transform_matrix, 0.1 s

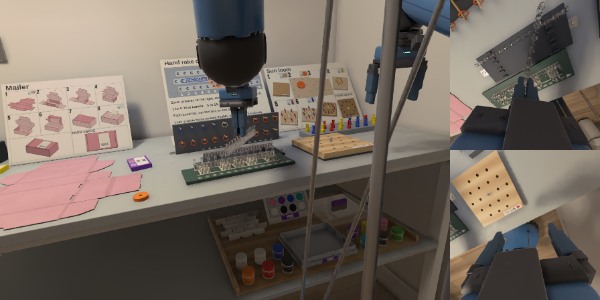R 435 -187 163, 14 0 -99, 0 -100 0, 94. L 469 202 93, 0 0 -100, -38 -92 0, 7. Base. Camera -231 215 250, 96 5 -28, 3 -100 -8
right matrix: 0.990 0.003 0.141 0.435 0.004 -1.000 -0.002 -0.187 0.141 0.003 -0.990 0.163; gripper: 0.094
left matrix: 0.923 -0.385 -0.003 0.469 -0.385 -0.923 0.002 0.202 -0.004 -0.001 -1.000 0.093; gripper: 0.007
base: 0.000 0.000 0.000

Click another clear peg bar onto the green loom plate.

right matrix: 0.990 0.003 0.141 0.435 0.004 -1.000 -0.002 -0.187 0.141 0.002 -0.990 0.164
left matrix: 0.993 -0.116 -0.004 0.461 -0.116 -0.993 0.001 0.202 -0.004 -0.001 -1.000 0.093; gripper: 0.005
